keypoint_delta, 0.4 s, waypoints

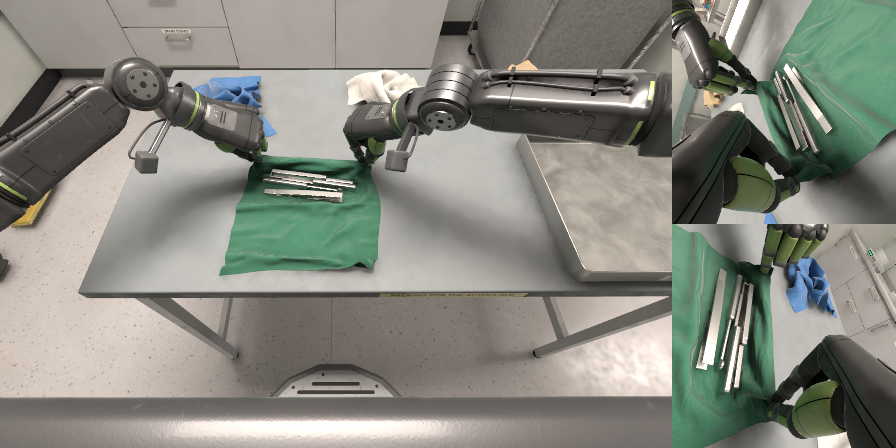R 52 459 433, 2 99 17, -86 -7 51, 0, tips 15 37 125, 17 50 125, 6 45 63, -10 43 56, -22 41 51. L -156 460 436, 7 93 36, -99 3 12, 0, tips 15 -39 125, 17 -53 126, 6 -45 63, -10 -43 56, -22 -42 51. Base. Head 0 58. Camera 1323, 0 85 53, 100 0 0

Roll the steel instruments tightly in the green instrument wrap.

R496492457513492534502491533t503532486i506470484m500500500r500500500l501499501 L497500494500497507500497507t503470486i506531484m500500500r500500500l501501501 B500500500
